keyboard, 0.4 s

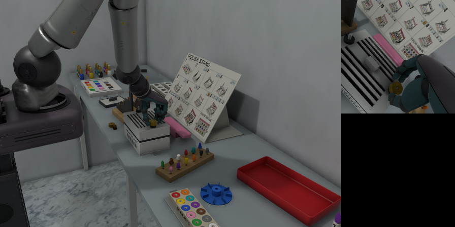R -60 474 1016, -2 100 1, 72 0 69, 30, tips 15 24 124, 23 69 125, 6 70 125, -10 40 66, -21 39 59. Base. Camera 599, 0 40 92, 100 -1 0

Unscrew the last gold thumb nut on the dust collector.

> d1 f1 s1 e47 x1
